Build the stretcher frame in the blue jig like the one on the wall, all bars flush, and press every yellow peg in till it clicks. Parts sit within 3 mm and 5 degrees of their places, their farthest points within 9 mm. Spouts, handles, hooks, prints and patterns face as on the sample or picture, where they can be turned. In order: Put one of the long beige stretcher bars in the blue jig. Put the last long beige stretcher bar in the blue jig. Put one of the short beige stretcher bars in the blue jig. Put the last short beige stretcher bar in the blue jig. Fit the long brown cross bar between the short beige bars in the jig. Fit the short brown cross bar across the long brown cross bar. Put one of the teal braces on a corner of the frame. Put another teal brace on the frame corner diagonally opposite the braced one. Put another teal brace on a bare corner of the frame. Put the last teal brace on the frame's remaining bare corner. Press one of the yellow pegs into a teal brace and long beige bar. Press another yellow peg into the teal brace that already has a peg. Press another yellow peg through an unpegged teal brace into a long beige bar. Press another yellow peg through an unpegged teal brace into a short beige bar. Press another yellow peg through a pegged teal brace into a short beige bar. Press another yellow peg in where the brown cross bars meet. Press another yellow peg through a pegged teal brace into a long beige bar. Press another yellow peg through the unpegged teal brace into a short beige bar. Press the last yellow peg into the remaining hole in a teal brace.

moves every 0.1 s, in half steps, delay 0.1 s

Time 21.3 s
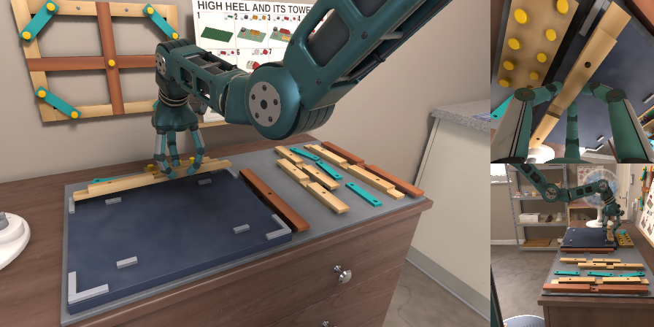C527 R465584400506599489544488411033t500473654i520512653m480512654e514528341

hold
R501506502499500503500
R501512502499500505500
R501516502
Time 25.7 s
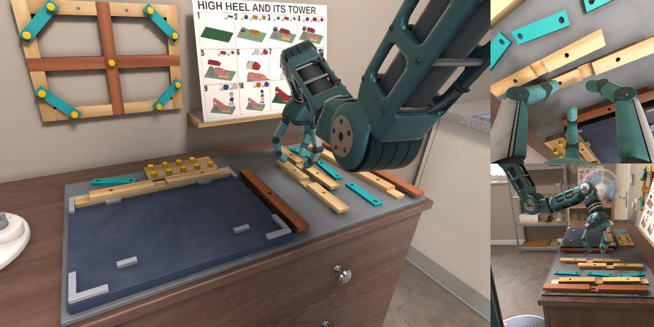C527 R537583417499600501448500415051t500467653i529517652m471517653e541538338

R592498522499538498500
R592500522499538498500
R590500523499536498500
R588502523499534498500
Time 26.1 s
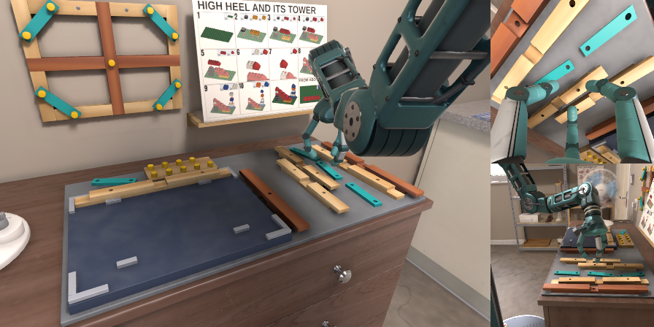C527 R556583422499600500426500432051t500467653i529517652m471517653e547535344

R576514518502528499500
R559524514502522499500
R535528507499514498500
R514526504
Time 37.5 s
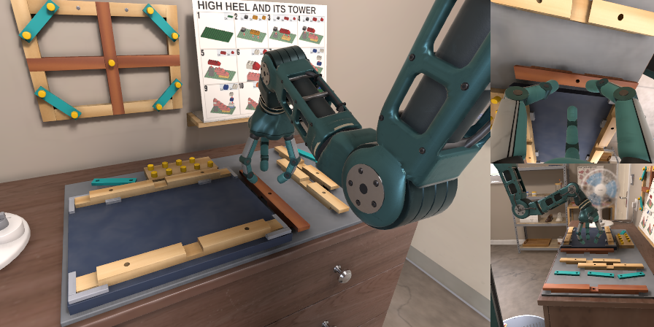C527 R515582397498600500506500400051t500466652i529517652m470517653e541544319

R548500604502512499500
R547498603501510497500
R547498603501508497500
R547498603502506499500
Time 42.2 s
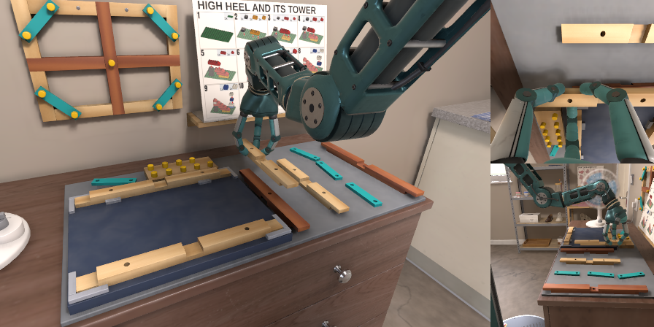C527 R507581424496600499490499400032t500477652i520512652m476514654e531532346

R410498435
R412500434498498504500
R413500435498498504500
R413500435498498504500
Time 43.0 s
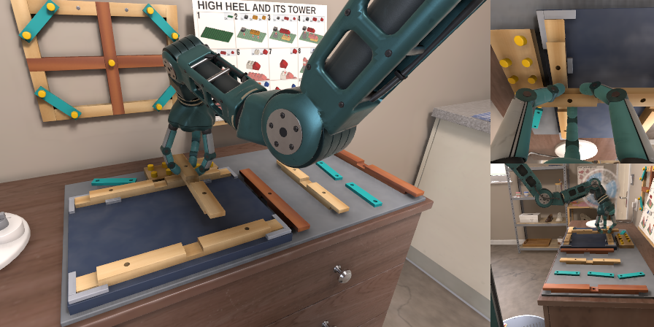C527 R469581397491600496493496400032t500477652i520512652m476514654e518534334

R413500435498498504500
R413500435498498504500
R413498435498500504500
R414498437498500504500
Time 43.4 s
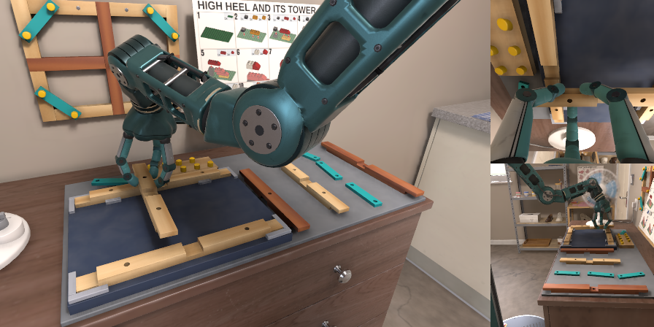C527 R450581383489599495494494400032t500477652i520512652m476514654e509531330

R418500439498500504500
R429502447
R442506457498500504500
R459512471
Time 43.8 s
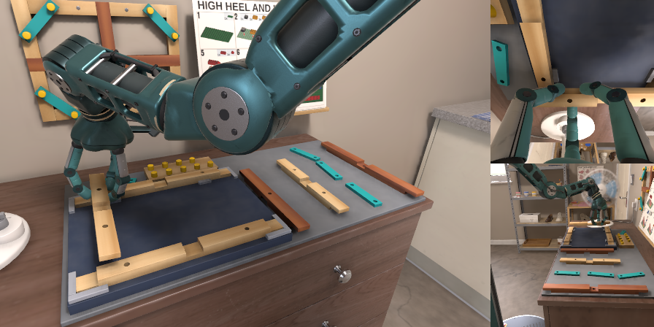C527 R433581371487599494494493400032t500477652i520512652m476514654e499526327

R478514483
R491508493
R499504498
hold
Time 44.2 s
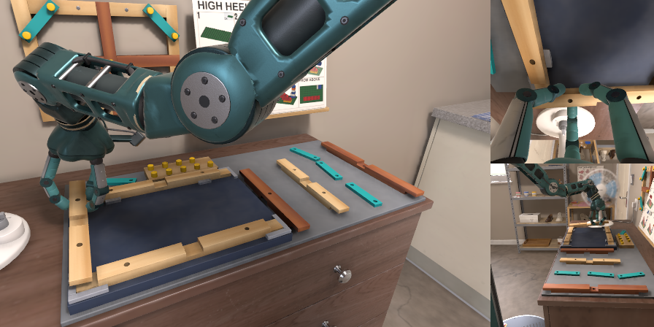C527 R427584366486599493494492400031t500478652i519511652m476514654e495523325

hold
hold
R502504503491498501500
R501510506482498501500
R501514506484498500500
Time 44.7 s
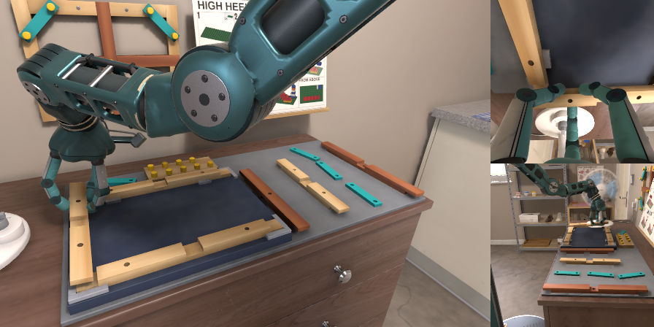C527 R428585366486598489495488401031t500478652i519511652m476514654e495523326

R499514503
R502514499
R500508500
R503504501
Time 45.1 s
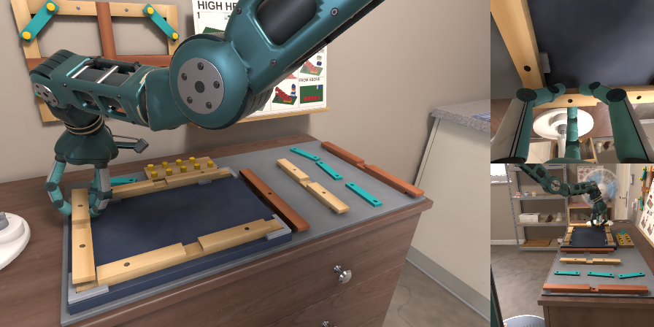C527 R428588367486598484496483402031t500478652i519511652m476514654e494520329

R504502502502500499500
R503502501506500490500
R497502499509500483500
R495506499509500481500
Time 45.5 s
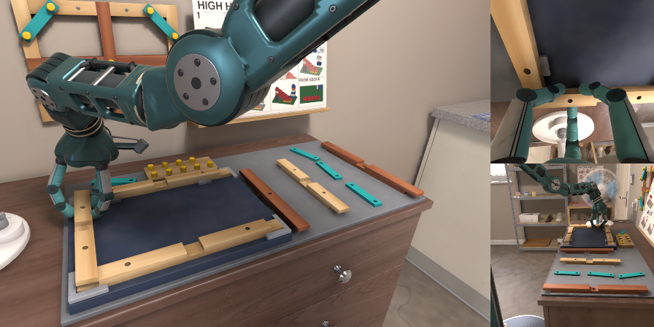C527 R428588367490599487495486401031t500478652i519511651m476514654e493520329

R496508498509500483500
R496504498506500490500
hold
R500500500
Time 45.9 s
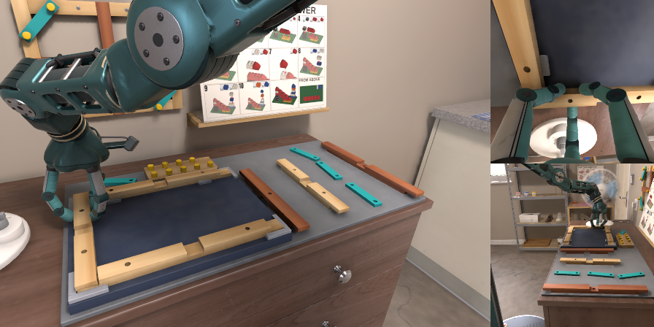C527 R428590367500600491494491401031t500478652i519511651m476514654e485510329

Rt500497501i503502502m507496497
Rt500495501i505503502m510494495
Rt500494502i506503503m514492493
Rt500497501i503502502m512493495
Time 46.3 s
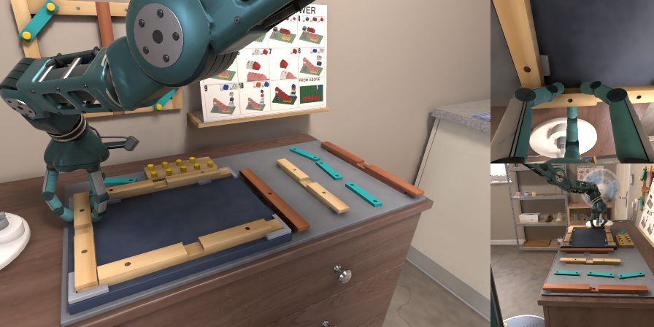C527 R428590367500600491494491401036t500474653i522513653m476514653e484510329

R500500500t500502500i498499500m503498500
Rt500504499i496498498m497502502
Rt500503499i497498498m497502501
Rt500500499i499499498m497501500
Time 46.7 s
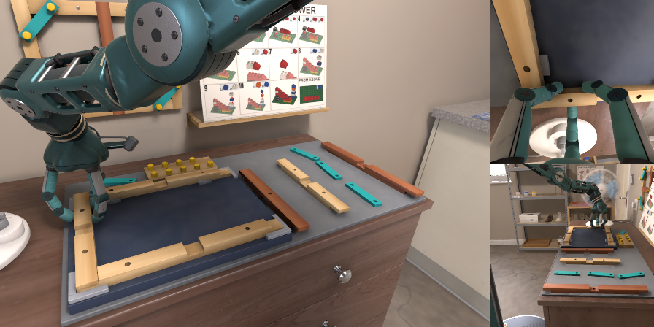C527 R428590367500600491494491401038t500474653i523513654m474515654e484510329

Rt500498499i501501499m498501500
R500498500t500494499i505503499m496502499
R503486501t500492500i507504500m496502499
R509474504500502500500t500494500m498501499
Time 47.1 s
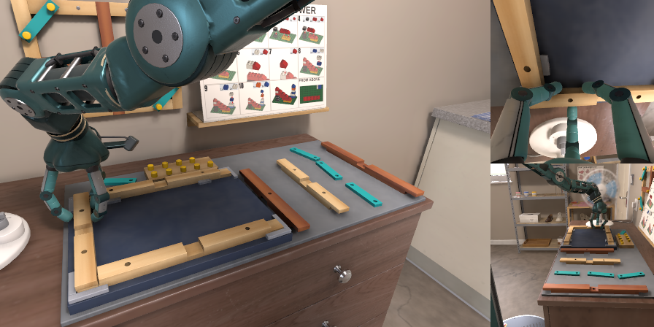C527 R428589367500600491494491401044t500471652i525514652m471517654e484510329

R529468513500508500500
R549470524502512499500
R574482535502518499500m501500499
R589492545502522499500
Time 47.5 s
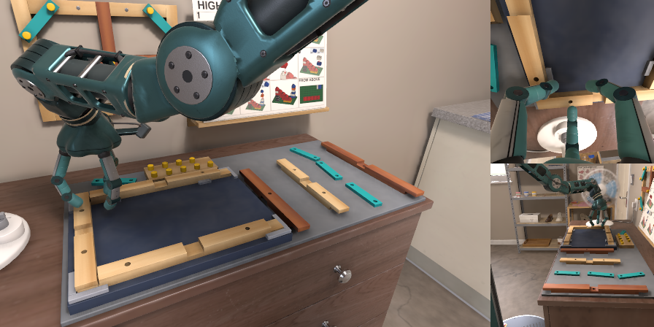C527 R435583370499600492488492401051t500466652i529517652m470517653e491518328

R598500549502524499500
R599500550502526499500
R601502549502528499500
R598500549502528499500
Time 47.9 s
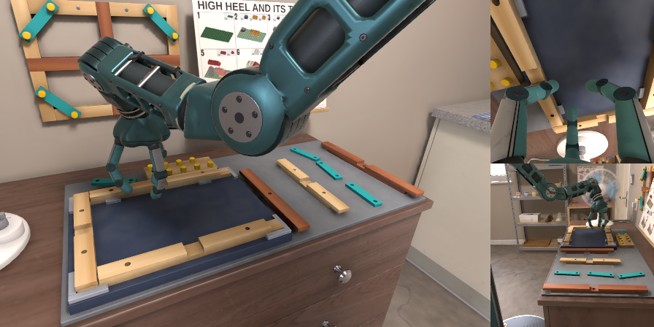C527 R455583380498600494470493405051t500466652i529517652m471517652e504528330

R598500549503528498500
R599500550503530498500
R599500550501530497500
R599500550501530497500
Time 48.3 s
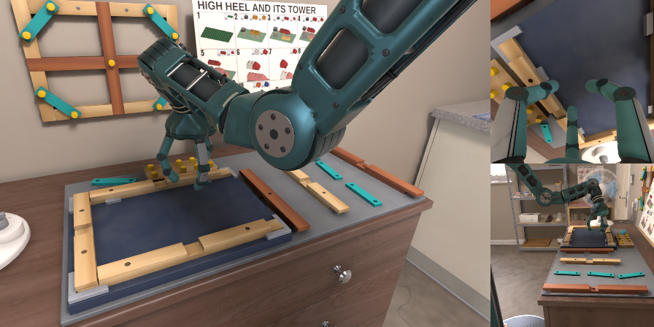C527 R476583391497600496450495413051t500466652i529517652m471517652e515533332

R597500550503530498500
R598502549503532498500
R598500549502532496500
R598498549501532497500
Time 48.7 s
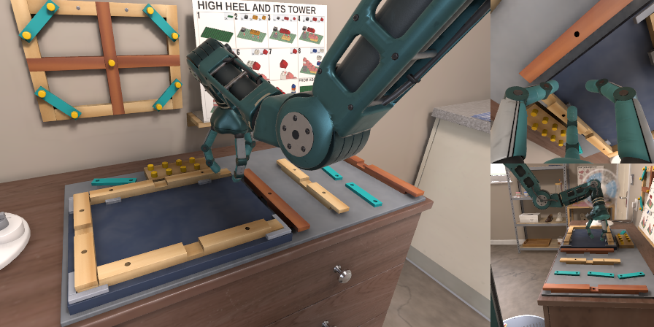C527 R497583401497600498432497427051t500466652i529517652m471517652e523535335

R598500549501530497500
R599500550501530497500
R597500550502530496500
R593502547503530498500
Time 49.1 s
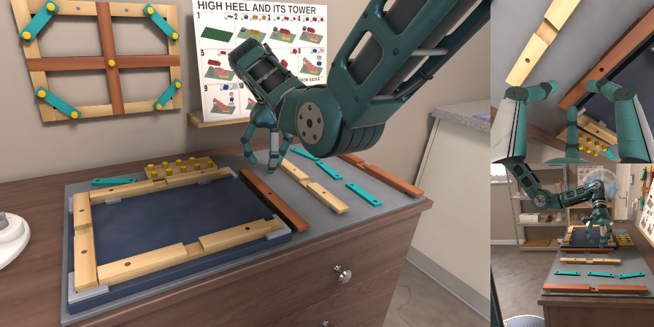C527 R518583411498600498418498443051t500466652i529517652m471517652e530534341

R576510539503524498500
R559520530501518497500
R536526518501510497500
R517524509502506499500
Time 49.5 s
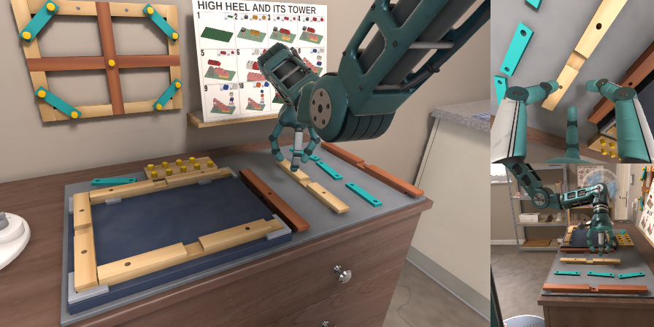C527 R533586419500600500409499457051t500466652i529517652m471517652e535532347

R505516501
hold
R499502498
hold
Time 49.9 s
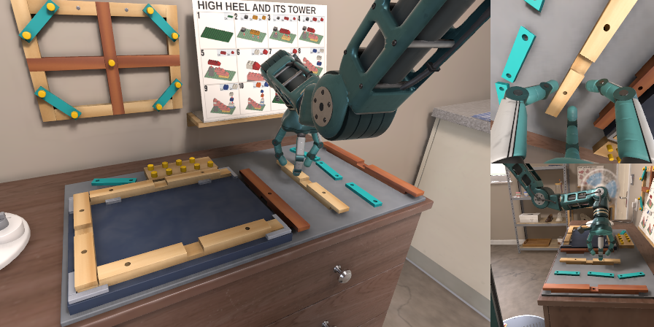C527 R534588419500600500409500459051t500466652i529517652m471517652e536531348

hold
R500512500
R500522500
R500528500
R500524500
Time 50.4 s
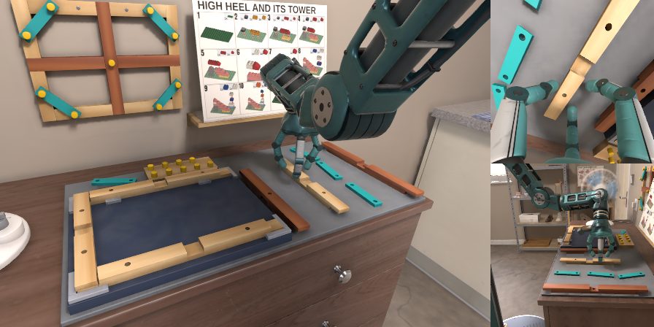C527 R534591419500600500409500459051t500466652i529517652m471517652e536531348

R500514500
hold
hold
Rt500509500i491495500m509495500
Rt500510500
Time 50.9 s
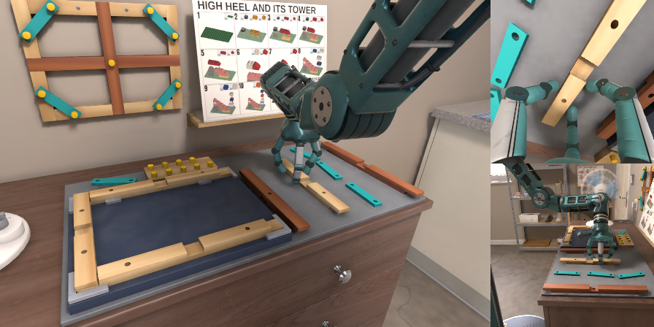C527 R534594419500600500409500459051t500466652i529517652m471517652e536531348

hold
Rt500507500i495497500m506497500
Rt500511498i493496499m508495499
Rt500515497i491495498m510494498
Rt500517494i489494496m512493496
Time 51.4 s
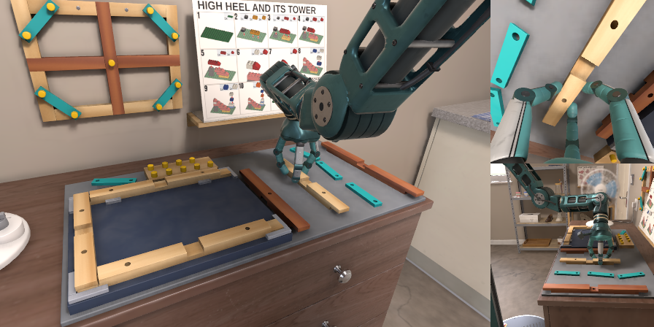C527 R534594419500600500409500459035t500473654i522513654m478513654e536531348

Rt500520492i488493495m513493495
Rt500522489i488493493m514492493
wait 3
R500488500
R497470499
R495448499
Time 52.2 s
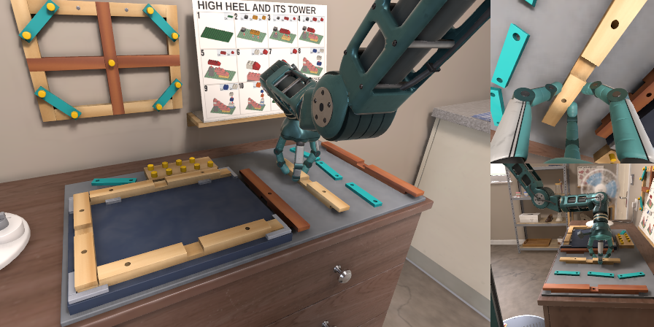C527 R534593419500600500409500459033t500473654i521512652m479512653e536531348

R486438492498500501500
R458450476496500505500
R427470459495498508500
R408488447496498509500
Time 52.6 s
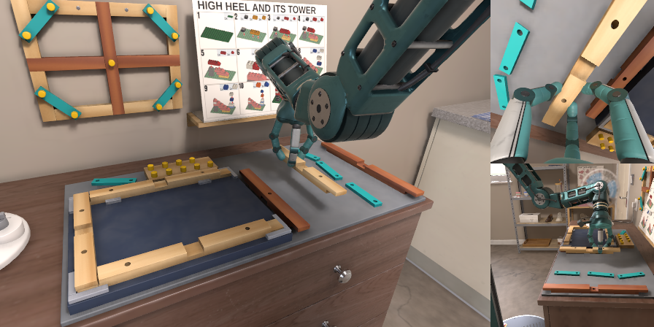C527 R528582416497600499409497459033t500473654i521512652m479512653e534532347

R403496446494498510500
R404500448494498510500
R409500449494496510500
R422502455494496510500
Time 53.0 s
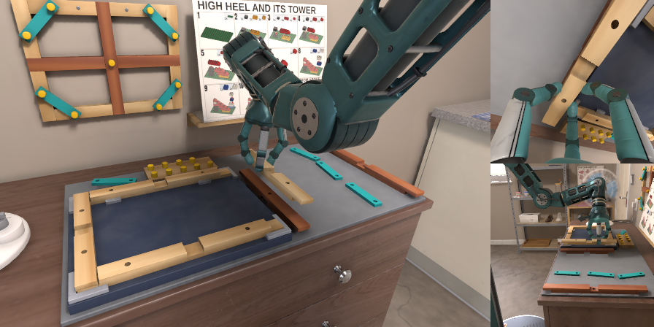C527 R508581405491600496410490457033t500473654i521512652m479512653e528533342

R436504463495498508500
R455508475
R473512486498498504500
R490510494
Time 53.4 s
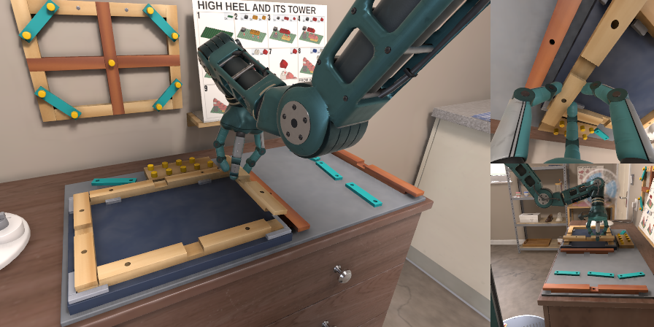C527 R496582398487599494411485456033t500473654i521512652m479512653e524533339

hold
hold
hold
R500506500503502498500
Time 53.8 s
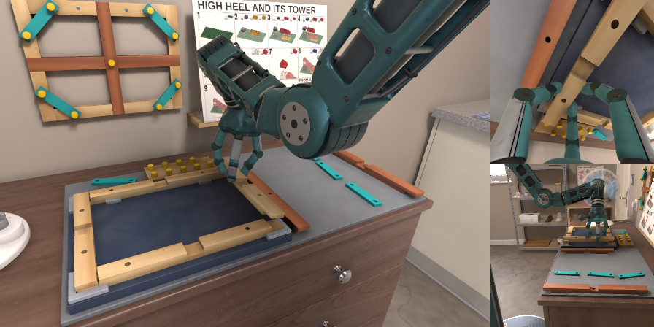C527 R495583397486599493412484456033t500473654i521512652m479512653e524534339

R500514500504502495500
R502516499
R503514501
R503514501
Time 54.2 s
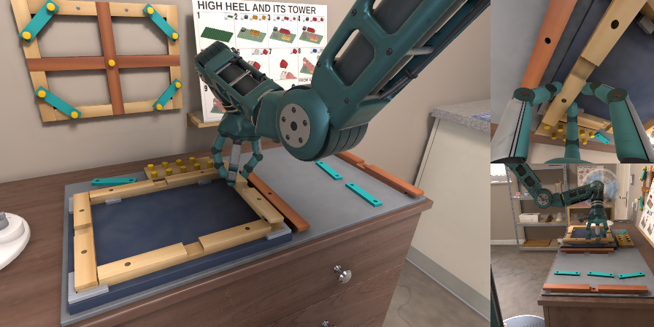C527 R495586397488599495411487456033t500473654i521512652m479512653e523534338

R501510502
R501506502
R504502502502500499500t500504499i500500501m500500499
R502502499507500491500t500507498
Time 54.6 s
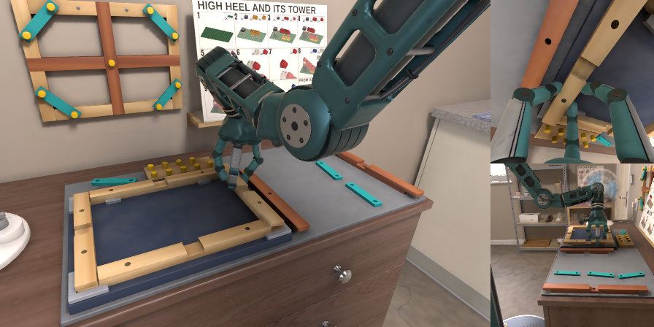C527 R496588398488599495411487456033t500473654i521512652m479512653e524534338

R496504498509500483500t500511496i499499501
R496508498509500481500t500515494i497499500m502499498
R497508499509500483500t500518492i496498499m504498498
R497506499506500490500t500520491i495497498m506497498
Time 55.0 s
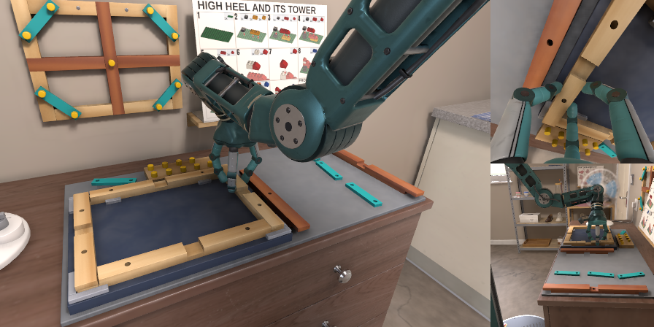C527 R496589397498600500410499456035t500473653i522513654m478513652e521534337

R500502500
hold
hold
Rt500502500i499499500m501499500
Rt500501500i499500500m501500500
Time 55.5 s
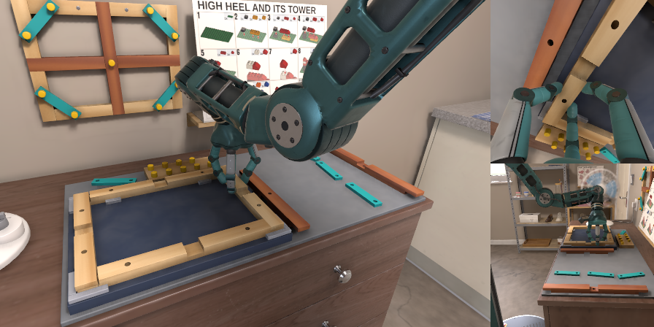C527 R495590398501600502410502456035t500474653i522513653m478513653e520533337

Rt500500499i501500500m499500500
Rt500500499i501501500m499501500
Rt500499499i502501500m498501500
R503498501t500499500i503501500m497501500
R504486502t500496500i506504500m495503500
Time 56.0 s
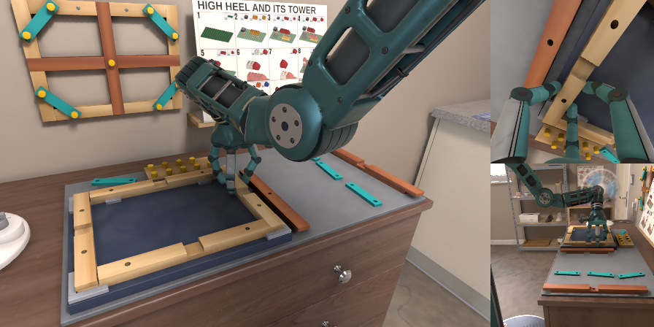C527 R495590397501600502410502456039t500471653i523513653m476514653e520533337

R511474503t500495499i508505499m493504499
R529466510t500496499m494504499
R553468515i502501499m497502500
R582478526500502500500m501500500
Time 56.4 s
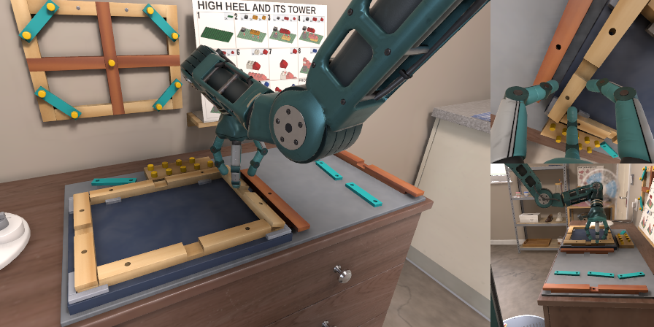C527 R499584399501600502411502455054t500466652i531518653m468518652e521534337

R604496531497504499500t500501500i498499500
R611504534m503498500
R608502534500502500500
R607500532500504500500
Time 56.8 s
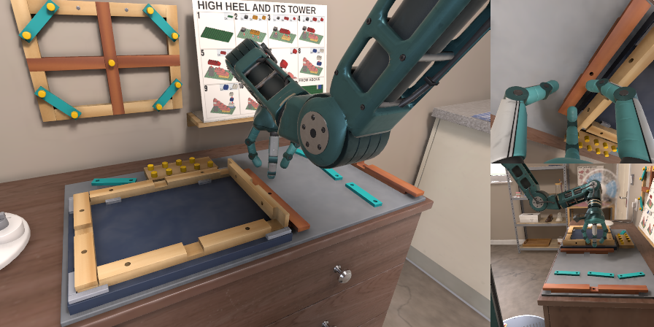C527 R520582405501600501410501457051t500467652i529517652m470517652e530536338

R607498532
R610500533
R608500534
R608500534
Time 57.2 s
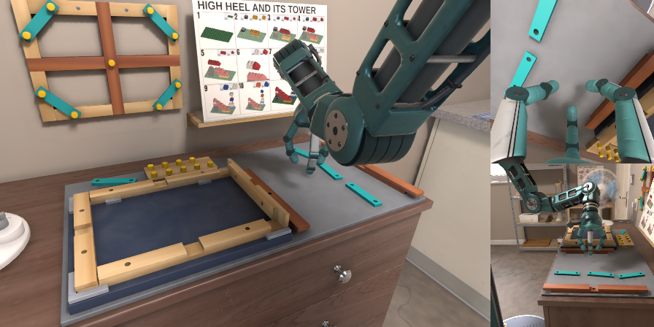C527 R543582411500600501409500458050t500467652i529517652m471517652e539537340

R608500534
R607500532500500500500
R607500532
R605498533500498500500
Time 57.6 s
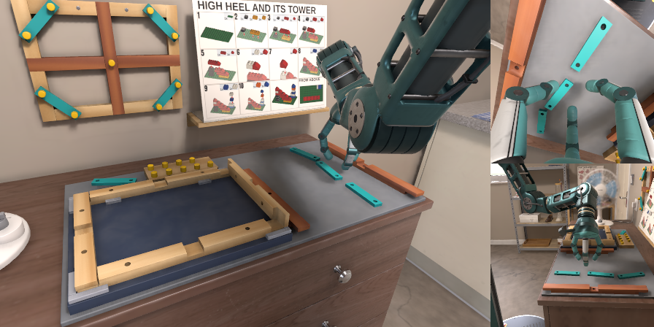C527 R565583418500600500409500458050t500467652i529517652m471517652e548535345

R602502531500496500500
R587512525500496500500
R567522519
R539526512502498499500
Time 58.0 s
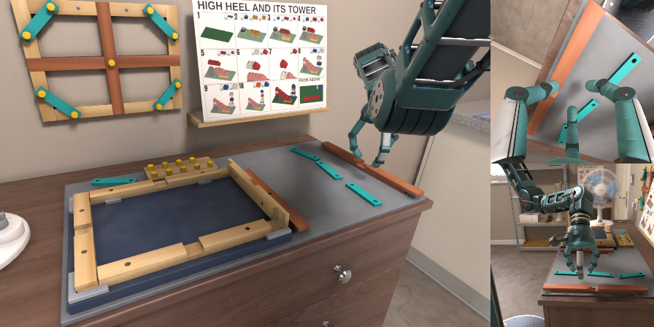C527 R585584424499600499410499456050t500467652i529517652m471517652e557530351

R517526506
R504518502
hold
hold
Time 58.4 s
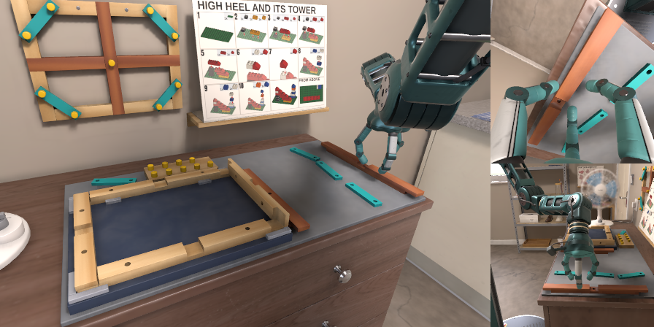C527 R589589425499600500410499456050t500467652i529517652m471517652e560528353

hold
R499512498
R497522499499500498500
R497528499
R498524501
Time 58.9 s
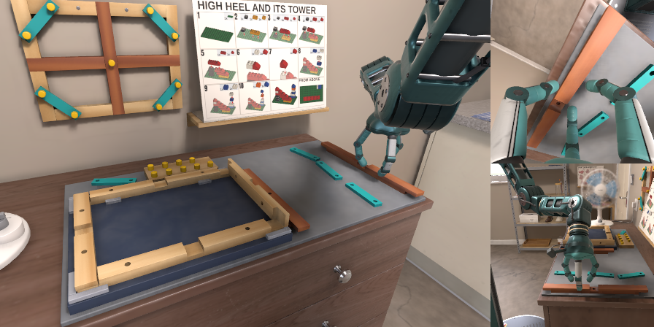C527 R589591425500600500410500456050t500467652i529517652m471517652e560528353

R500516500
hold
hold
hold
